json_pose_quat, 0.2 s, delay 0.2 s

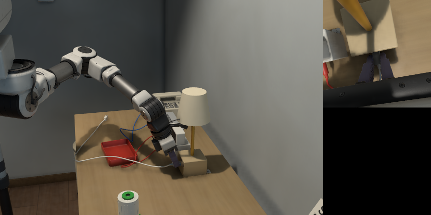R 732 15 791, 37 1 -93, 1 -100 0, 15. Base. Camera 430 -1141 1494, 20 90 -38, 98 -21 0
{"arm": {"position": [0.732, 0.015, 0.791], "rotation": [0.002, -0.982, -0.006, -0.187], "gripper": 0.015}, "base": [0.000, 0.000, 0.000]}

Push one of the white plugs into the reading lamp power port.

{"arm": {"position": [0.729, 0.015, 0.790], "rotation": [0.002, -0.980, -0.007, -0.197], "gripper": 0.008}, "base": [0.001, 0.000, 0.000]}
